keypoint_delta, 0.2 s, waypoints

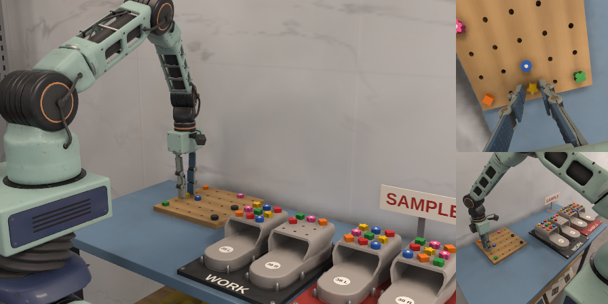R -127 496 1475, 0 100 -1, -60 -1 -80, 30. Base. Camera 536, 0 25 97, 100 1 0

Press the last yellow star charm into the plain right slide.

R500500500488500484511500515 B500500500
